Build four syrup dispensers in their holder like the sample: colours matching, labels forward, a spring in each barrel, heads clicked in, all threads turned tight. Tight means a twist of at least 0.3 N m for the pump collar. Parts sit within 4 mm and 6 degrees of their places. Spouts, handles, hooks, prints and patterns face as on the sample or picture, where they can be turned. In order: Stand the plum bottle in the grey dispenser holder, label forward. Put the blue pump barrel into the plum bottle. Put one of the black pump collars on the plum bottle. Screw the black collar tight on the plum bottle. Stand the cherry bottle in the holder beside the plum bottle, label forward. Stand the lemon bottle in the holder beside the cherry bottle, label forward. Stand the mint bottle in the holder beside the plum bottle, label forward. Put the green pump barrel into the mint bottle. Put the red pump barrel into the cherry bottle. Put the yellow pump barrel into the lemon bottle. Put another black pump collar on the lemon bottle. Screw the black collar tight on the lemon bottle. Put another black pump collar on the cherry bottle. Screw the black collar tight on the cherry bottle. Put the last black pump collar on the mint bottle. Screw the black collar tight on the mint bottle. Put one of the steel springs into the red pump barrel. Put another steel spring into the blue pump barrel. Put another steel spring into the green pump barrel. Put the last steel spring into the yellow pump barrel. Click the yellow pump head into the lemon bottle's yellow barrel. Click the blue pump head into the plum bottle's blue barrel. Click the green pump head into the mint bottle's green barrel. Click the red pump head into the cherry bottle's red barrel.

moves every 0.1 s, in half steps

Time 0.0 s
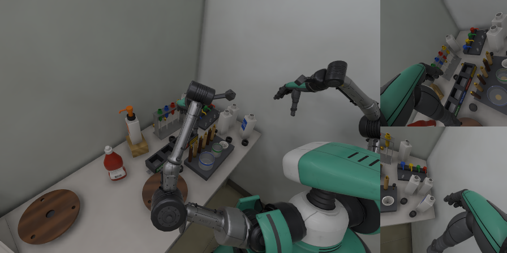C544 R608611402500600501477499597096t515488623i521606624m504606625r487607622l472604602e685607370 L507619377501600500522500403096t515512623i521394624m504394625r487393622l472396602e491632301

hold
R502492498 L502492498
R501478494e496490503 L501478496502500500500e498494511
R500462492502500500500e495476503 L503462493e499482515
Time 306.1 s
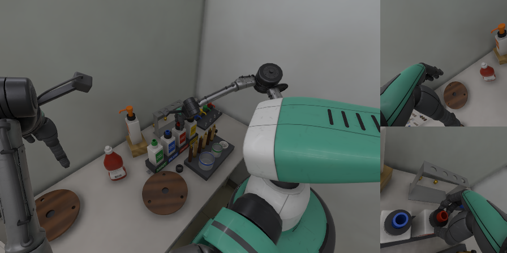C544 R496659414500600501468499595029t516524624i526571626m505565624r490543556l478542551e583588414 L426588313501600500575500433096t515512623i521394624m504394625r487393622l472396602e456607251

R498500498500484502500i500501500m500501500e515498503
R500502498500490500500t500499500i500502500m500502500
R500502500500494500500t500500499i500502500m500503500
Rt500499500i500502500m500503500
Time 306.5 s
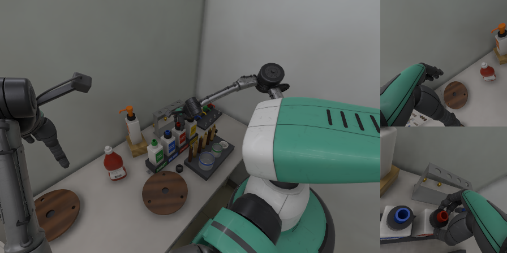C544 R496659414499600501461499592034t515522624i526573626m505568624r490543556l478542551e585588414 L426588313501600500575500433096t515512623i521394624m504394625r487393622l472396602e456607251

R500498500t500492500i499507500m500509501r500499504l500499503
Rt500488500i499509500m501513501
Rt500492500i498506499r500498507l501498506
Rt500498500i499501499m501505500r500499504
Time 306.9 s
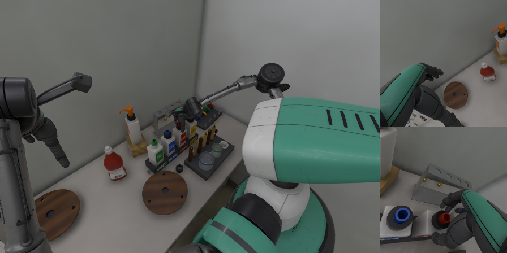C544 R496659414499600501461499592054t515512624i524581625m506581625r490541561l479540556e585588414 L426588313501600500575500433096t515512623i521394624m504394625r487393622l472396602e456607251

Ri499499500r500500504l500500503
Rr500500502l500500502
Rr500500502l500500502 Li501500500r500508501l500501501
Rr500500502 Li502500500m501500500r500538496l502520507
Rr500500502 Li502500500m502500500r502563471l505552498
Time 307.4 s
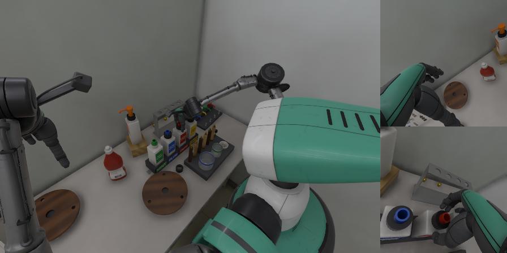C544 R496659414499600501461499592053t515513624i524580626m507581625r490541565l478539559e585588414 L426588313501600500575500433096t515512623i522395624m504394625r487399622l472397603e456607251

Rr500499501 Lr502553450l507562471
Lr502525452l505540452
Lr501504474l502513464
Ll500500483
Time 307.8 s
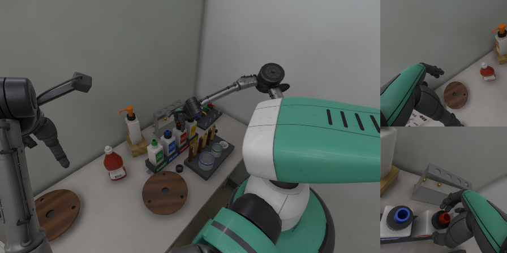C544 R496659414499600501461499592053t515513624i524580626m507581625r490540566l478539559e585588414 L426588313501600500575500433096t515512623i523394624m506394625r490460569l479462565e456607251

Lr500500498
R500492500 L507504505t500495501i500509501m500506500r500500498l500499497
R500476500 L517512513500498500500t500489501i500514501m500511500e502496489
R505456503 L530524528500496500500t500489501i501514500m500512500e505494476
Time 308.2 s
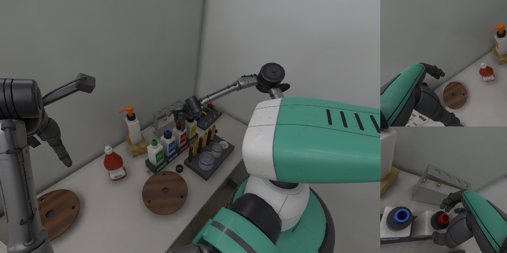C544 R496657414499600501461499592053t515513624i524580626m507581625r490540566l478539559e586587414 L427589315501600500575500434090t515507624i523404626m506400625r490460566l478461560e457607250

R509442506 L548538543500496500500t500487500i501511500m500512500e505498483
R523434522500496500500 L562548555500494500500t500488500i500511500m500512500e500504498
R544436544500490500500 L567556560500494500500t500488500i500506500m500512500
R559438559498488500500 L568556563500494500500t500494500i500505500m500505500
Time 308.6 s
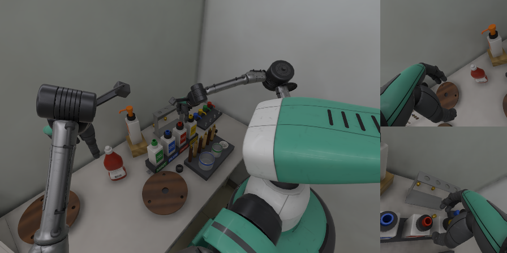C544 R501644418499600501458499591053t515513624i524580626m507581625r490540566l478539559e595585414 L439599325500600500578500437060t515491624i524417625m506415625r490460566l478461560e457608249

R566440564498488500500 L571556565500492500500t500496500m500504500e493504524
R566442564500488498500 L570556563500492500500t500497500i500503500e495492526
R564440562500488498500 L570554561500494500500t501487499i499507500m500507499r500499498l501500498e493494536
R562440563500488500500 L567556560502494500500t500498500i500501500m500501500r500499500l501500500e494492540
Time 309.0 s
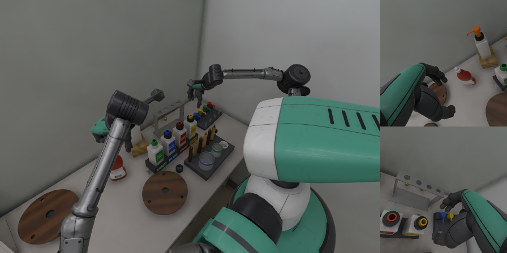C544 R513633430500600500451500587053t515513624i524580626m507581625r490540566l478539559e613589415 L452609337500600500581500441052t515487624i524420625m506419625r490460566l478461560e455608255

R564442564500486500500 L568558562500492500500t500502500i500498500r500500501e494490548
R564440564500486500500 L568556563500492500500l500500501e496486558
R564440564500488498500 L568556563500494500500e498484562
R564440564502488498500 L568556562502494500500e504482567
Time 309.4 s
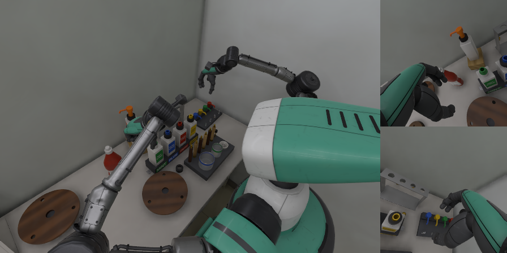C544 R528619445499600500442500582053t515513624i524580626m507581625r490540566l478539559e625594414 L468623352500600500584500445051t515486624i524420625m506420625r490460566l479461560e455605267

R564440562502488500500 L570556561500492500500e506476570
R564442562500488500500 L570556561500492500500e513478581
R564442564500488500500 L568556563500492500500e517478580
R564442564500488500500 L566558562502494500500e523482581
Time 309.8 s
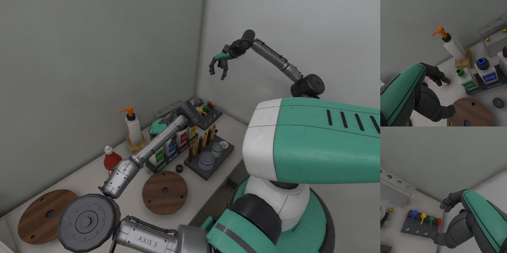C544 R542607459499600500435500576053t515513624i524580626m507581625r490540566l478539559e630596413 L483636365500600500587500450052t515486624i524420625m506420625r490460566l479461560e458600283

R564438564502486500500e495500503 L566560560502494500500e527492582
R562442561502488498500e483500508 L560570551500494500500
R559446559500488498500e480488504 L545584540500496500500
R549454549500490500500e484480499 L528596527
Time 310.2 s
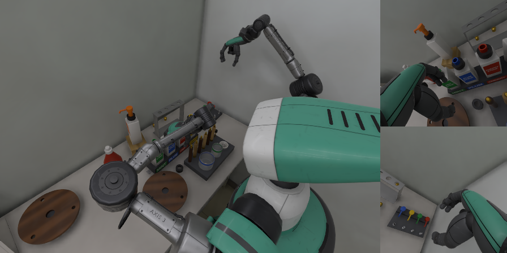C544 R556594472500600500428500570053t515513624i524580626m507581625r490540566l478539559e627595414 L496651376500600499589500454052t515486624i524420625m506420625r490460566l479461560e463601300

R536466534502492500500 L513604512502498500500
R520478518 L502608502
L500608498
L500604500e497546507
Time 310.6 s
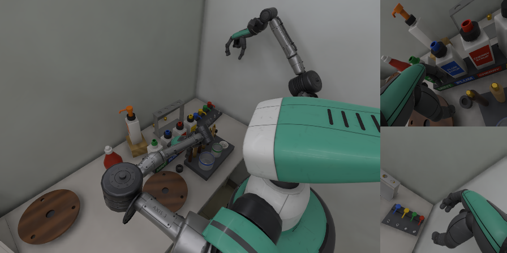C544 R561589477500600500426500567053t515513624i524580626m507581625r490540566l478539559e625592414 L497671378500600500589500455052t515486624i524420625m506420625r490460566l479461560e463612304

L500600500e502542510
L500584500e504538509
L500560500e503530505
L500534500e503518504
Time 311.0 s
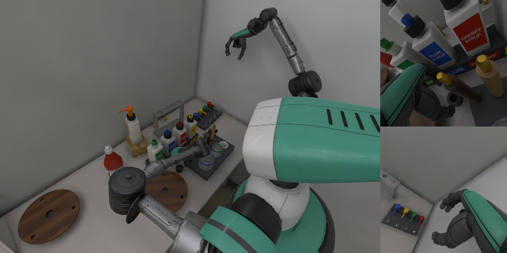C544 R561589477500600500426500567053t515513624i524580626m507581625r490540566l478539559e625592414 L497691378500600500589500455052t515486624i524420625m506420625r490460566l479461560e464620306

L500514498e500506500
hold
hold
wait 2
L500506500
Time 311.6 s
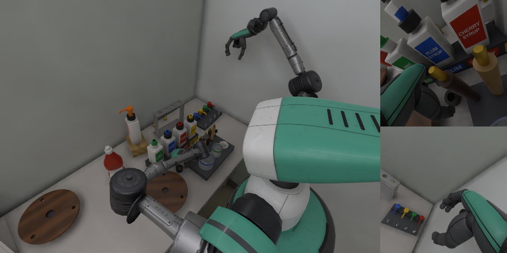C544 R561589477500600500426500567053t515513624i524580626m507581625r490540566l478539559e625592414 L497693377500600500589500455052t515486624i524420625m506420625r490460566l479461560e464621306

L500516498500502498500
L500528498
L500532498
L502530498
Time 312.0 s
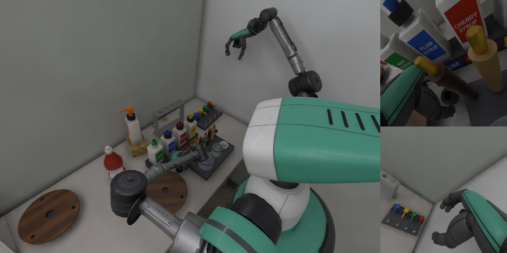C544 R561589477500600500426500567053t515513624i524580626m507581625r490540566l478539559e625592414 L497698377501600500589499454052t515486624i524420625m506420625r490460566l479461560e464624306

L502522500
L500510500
hold
hold
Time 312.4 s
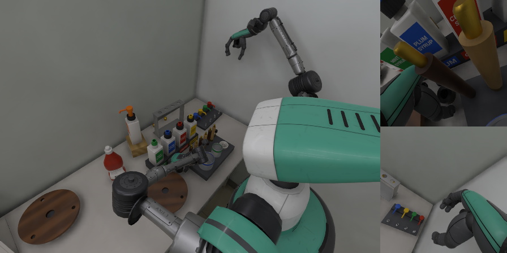C544 R561589477500600500426500567053t515513624i524580626m507581625r490540566l478539559e625592414 L497701377501600500589499454052t515486624i524420625m506420625r490460566l479461560e465626306

L500500500
Lt500496500i500503500m500503500
Lt500494500i500505500m500505500
Li500505500
Lt500496500i500505500m501505500
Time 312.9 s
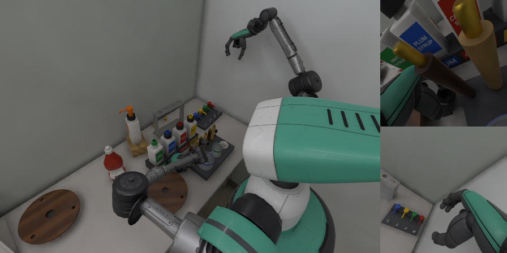C544 R561589477500600500426500567053t515513624i524580626m507581625r490540566l478539559e625592414 L497701377501600500589499454043t515482624i524424625m506424625r490460566l479461560e465626306

Lt500496500i500505500m501505500
Li500505500m500505500
Lt500496500i500505500m500505500
Lt500501500i500505500m499500500
